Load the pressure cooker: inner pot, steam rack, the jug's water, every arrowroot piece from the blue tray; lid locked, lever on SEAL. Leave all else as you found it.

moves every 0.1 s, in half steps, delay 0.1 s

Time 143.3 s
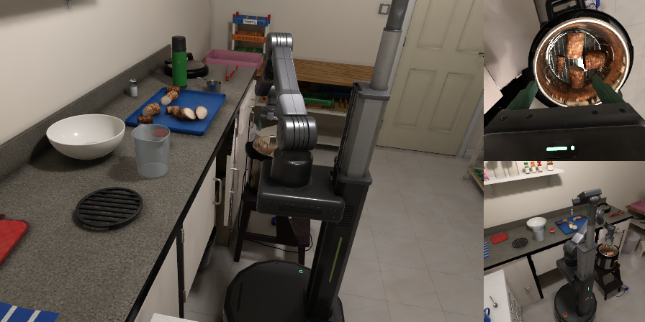C530 R553705687500600500596500472100e546578624

hold
hold
hold
R498500498
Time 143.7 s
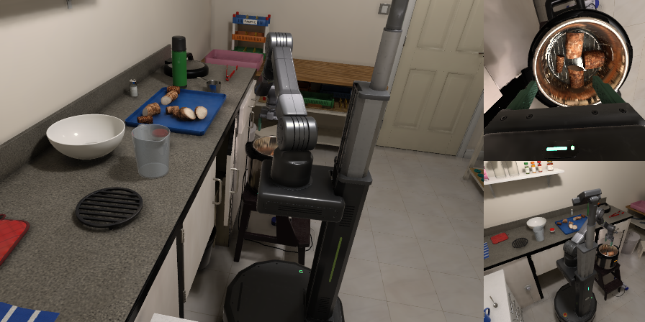C530 R553705687500600500596500472100e546578624

hold
hold
R500500498
hold
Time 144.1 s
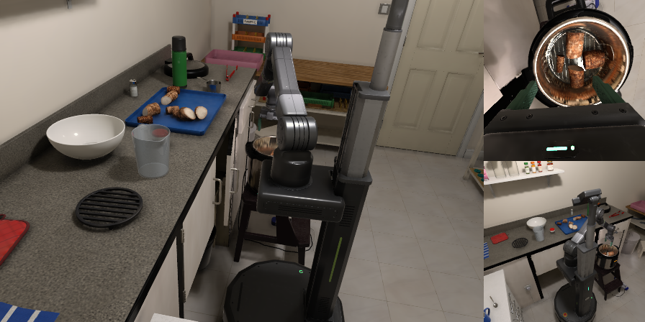C530 R552705687500600500596500472100e545579624

R502496496
R512480488
R524460476
R538438464
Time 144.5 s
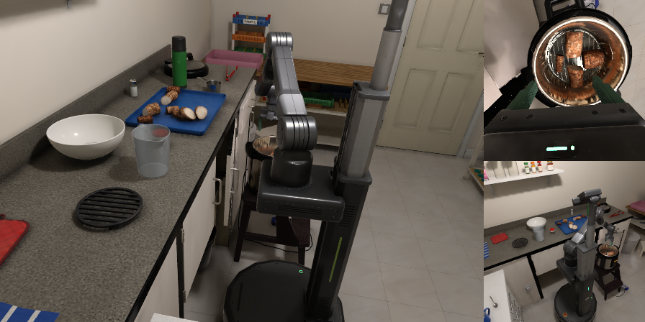C530 R554703685500600500596500472100e547574621

R548422454
R550418452
R546424456
R536442466
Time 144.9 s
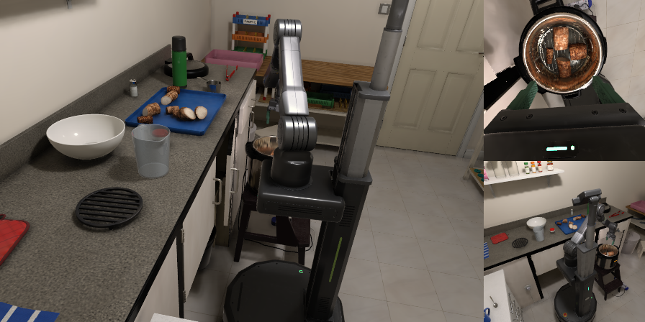C530 R564686676500600500596501472100e554559610

R524460476
R512480488
hold
R498500498
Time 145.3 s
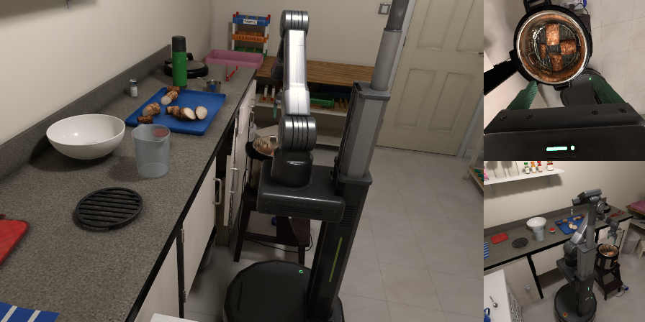C530 R569679672500600500596500472100e556555607

hold
R496496496500498500497
R480486488500496500500
R458472478500492500500
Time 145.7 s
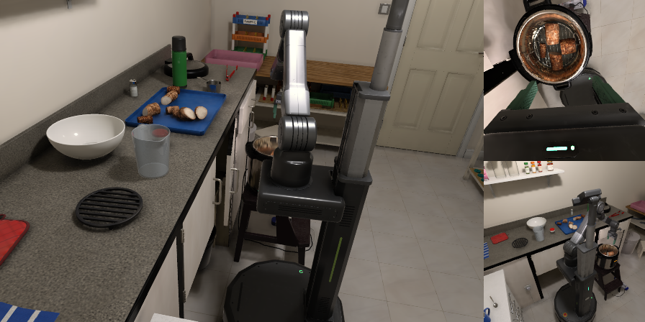C530 R568678671500600500596500473100e555554606

R434456466500484500500
R414444454500478500497
R402436448500470500500
R398432446500464500497
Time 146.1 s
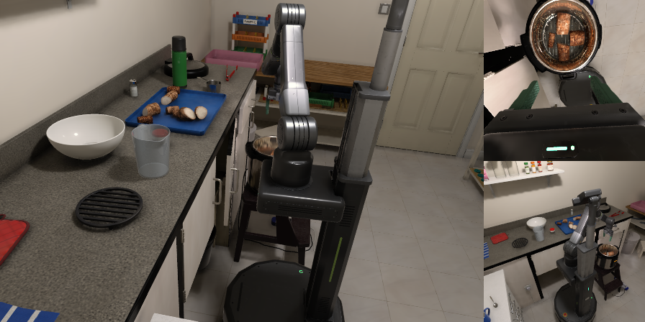C530 R552668663500600500599500487094e547545593

R396430445500458500500
R396432445500454500497
R394434445500452500500
R394434447498450502497
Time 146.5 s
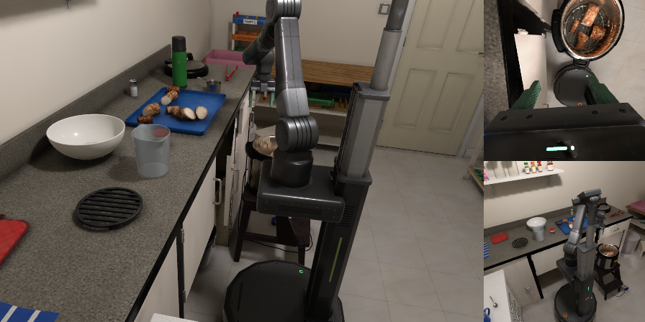C530 R529653651501600500598499520088e539536577

R392436447498448502500
R390442447498446500497
R386450445498446500500
R384458445500448502500
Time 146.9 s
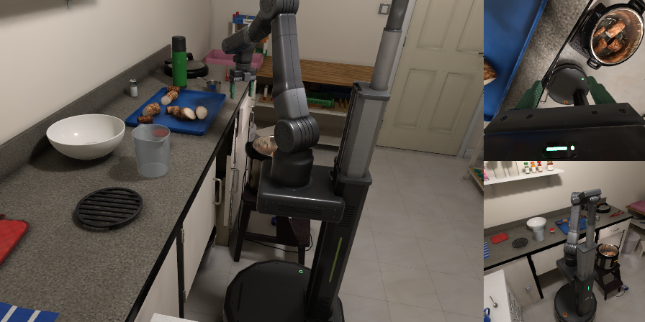C530 R505640639501600500582499557082e534532565

R380472447500452502500
R378486447498454500500
R374500449498458500500
R376510451500462502497
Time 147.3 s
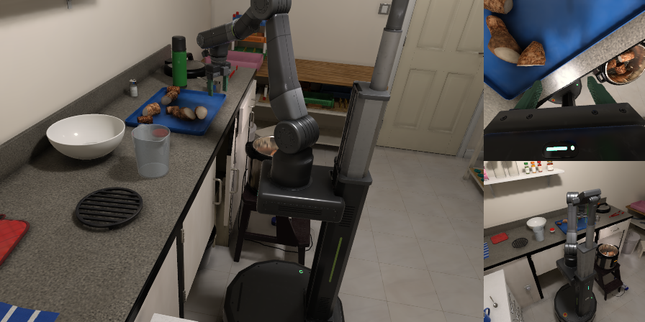C530 R478635627501600500556500583082e524534561

R388520455500470502497
R404524460500478502497
R428522470500486502497
R454516480500492502497
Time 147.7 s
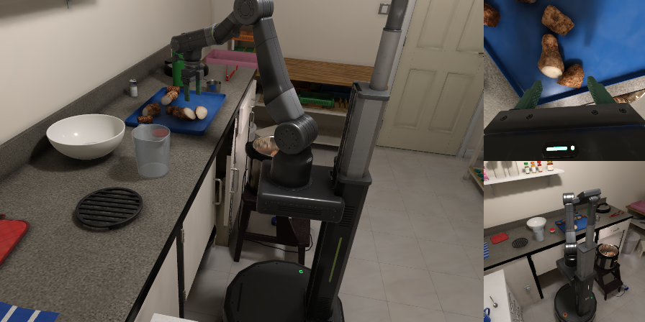C530 R455639618501600500537500593079e512539560

R480506490
R496500496
hold
hold
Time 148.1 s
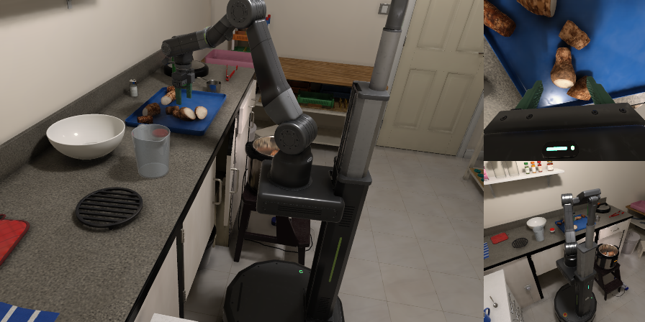C530 R450641616500600500535500594079e511540560

hold
hold
hold
hold
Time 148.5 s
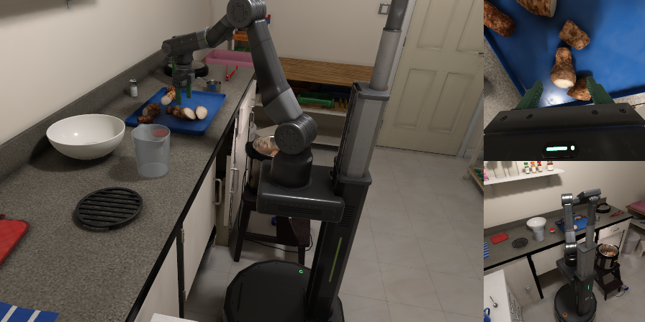C530 R450641616500600500535500594079e511540560

R504496498
R506496498
hold
hold
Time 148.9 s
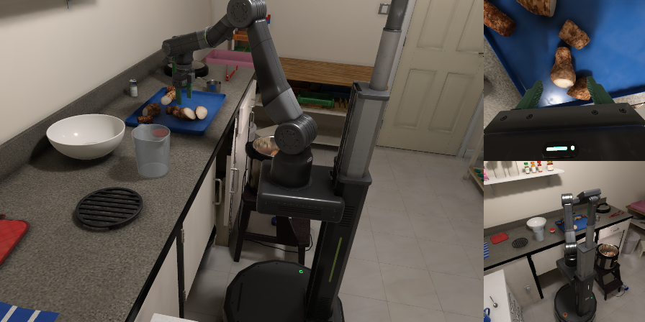C530 R451641616500600500535500594079e511540560

hold
R508522496
R514546494
R512560494
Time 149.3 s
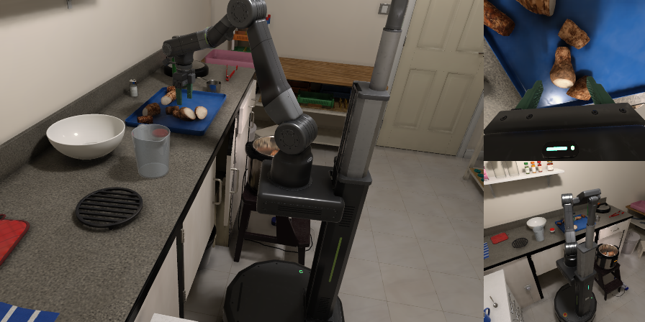C530 R452644616500600500535500594079e510540561

R508560494
R504550496
R502536498
R502518498
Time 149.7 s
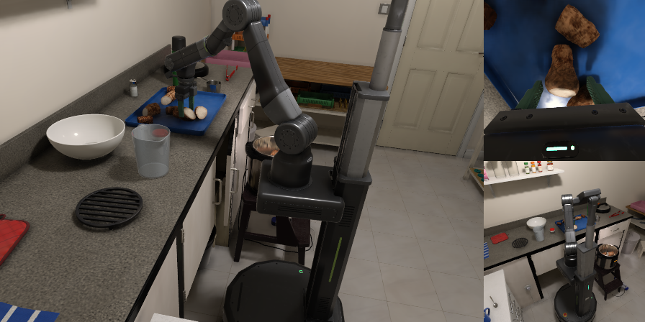C530 R453657615500600500535500594079e506544563

hold
hold
R502498498500500500497
hold
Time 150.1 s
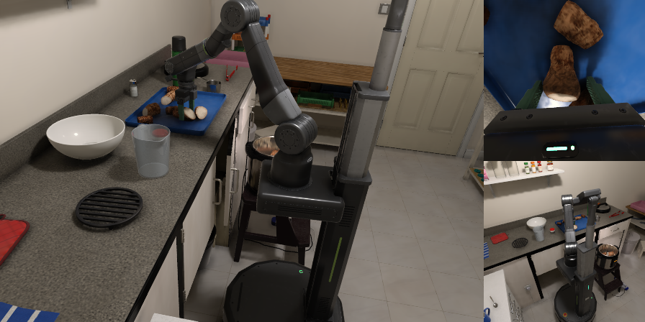C530 R453658615500600500535500594079e506544564

hold
hold
R502498498500500500497
hold
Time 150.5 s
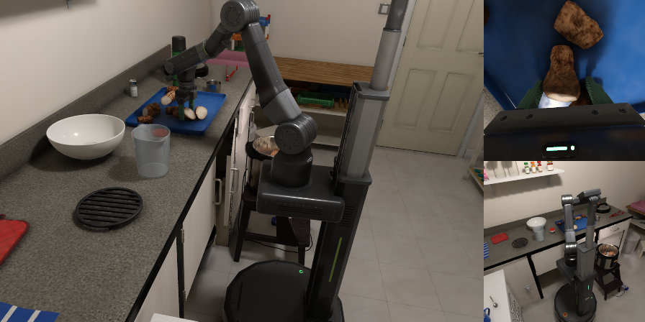C530 R453658615500600500535500594073e506544564

R502498498500500500497
hold
R502498498502500502497
hold
